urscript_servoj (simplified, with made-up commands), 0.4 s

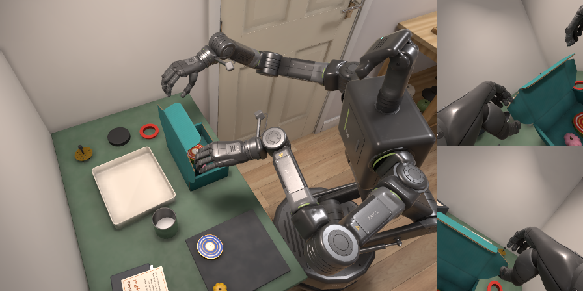R joints 82 35 -39 86 60 -60 12, 691 -166 1050, 43 29 -85, 78 35 52, 43, tips 15 17 124, 21 76 125, 4 76 125, -13 76 121, -28 78 109. L joints 109 39 -87 116 36 -79 92, 592 89 1005, 49 -15 -86, -87 -13 -47, 42, tips 15 -18 125, 21 -76 125, 4 -75 125, -13 -77 121, -28 -78 109. Torso joints 178. Base. Camera 607 674 1817, -5 -62 -78, -100 5 2
right: servoj([1.4320, 0.6166, -0.6724, 1.5046, 1.0451, -1.0497, 0.2042])
right: rq_move(140)
right: set_thumb([0.015, 0.017, 0.124])
right: set_index([0.021, 0.076, 0.125])
right: set_middle([0.004, 0.076, 0.125])
right: set_ring([-0.013, 0.076, 0.121])
right: set_little([-0.028, 0.078, 0.109])
left: servoj([1.9051, 0.6722, -1.5189, 2.0282, 0.6263, -1.3765, 1.6138])
left: rq_move(142)
left: set_thumb([0.015, -0.018, 0.125])
left: set_index([0.021, -0.076, 0.125])
left: set_middle([0.004, -0.075, 0.125])
left: set_ring([-0.013, -0.077, 0.121])
left: set_little([-0.028, -0.078, 0.109])
set_torso([0.178])
set_base([0.000, 0.000, 0.0000])

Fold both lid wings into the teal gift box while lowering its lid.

right: servoj([1.5227, 0.4430, -0.6538, 0.9181, 1.2935, -0.9657, -0.2785])
right: rq_move(139)
right: set_thumb([0.015, 0.018, 0.124])
left: servoj([1.8712, 0.6682, -1.5714, 1.8367, 0.5621, -1.3806, 1.6234])
left: set_index([0.021, -0.075, 0.125])
left: set_middle([0.004, -0.075, 0.126])
left: set_ring([-0.013, -0.076, 0.121])
left: set_little([-0.028, -0.079, 0.109])
set_base([0.000, 0.000, -0.0001])
